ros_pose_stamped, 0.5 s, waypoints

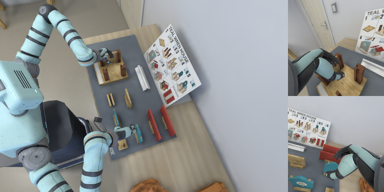R 500 -216 264, 13 43 -89, 96 -29 0, 48, tips 13 9 104, 18 70 105, 4 70 105. L 548 201 179, 45 -20 -87, -38 -92 1, 29, tips 12 -19 105, 18 -60 105, 3 -60 105. Base. Camera 463 -379 1044, 20 33 -92, 94 -34 9
right_pose: {position: {x: 0.5005, y: -0.2162, z: 0.2635}, orientation: {x: -0.780, y: -0.581, z: -0.185, w: 0.138}}
right_gripper: {position: 0.0485}
right_thumb: {thumb_x: 0.0127, thumb_y: 0.0088, thumb_z: 0.1045}
right_index: {index_x: 0.0177, index_y: 0.0698, index_z: 0.1052}
right_middle: {middle_x: 0.0036, middle_y: 0.0699, middle_z: 0.1053}
left_pose: {position: {x: 0.5481, y: 0.2013, z: 0.1793}, orientation: {x: 0.949, y: -0.187, z: 0.249, w: 0.054}}
left_gripper: {position: 0.0286}
left_thumb: {thumb_x: 0.0125, thumb_y: -0.0188, thumb_z: 0.1046}
left_index: {index_x: 0.0179, index_y: -0.0600, index_z: 0.1054}
left_middle: {middle_x: 0.0030, middle_y: -0.0600, middle_z: 0.1050}
base: {forward: 0.0000, left: 0.0000, turn_left: 0.000}

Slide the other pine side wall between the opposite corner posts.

right_pose: {position: {x: 0.5002, y: -0.2161, z: 0.2637}, orientation: {x: -0.780, y: -0.581, z: -0.185, w: 0.138}}
right_gripper: {position: 0.0484}
right_thumb: {thumb_x: 0.0128, thumb_y: 0.0087, thumb_z: 0.1049}
right_index: {index_x: 0.0176, index_y: 0.0701, index_z: 0.1053}
right_middle: {middle_x: 0.0036, middle_y: 0.0695, middle_z: 0.1046}
left_pose: {position: {x: 0.5660, y: 0.0978, z: 0.1794}, orientation: {x: 0.856, y: -0.449, z: 0.225, w: 0.125}}
left_gripper: {position: 0.0289}
left_thumb: {thumb_x: 0.0126, thumb_y: -0.0187, thumb_z: 0.1046}
left_index: {index_x: 0.0179, index_y: -0.0599, index_z: 0.1054}
left_middle: {middle_x: 0.0030, middle_y: -0.0601, middle_z: 0.1050}
base: {forward: -0.0002, left: 0.0001, turn_left: 0.000}
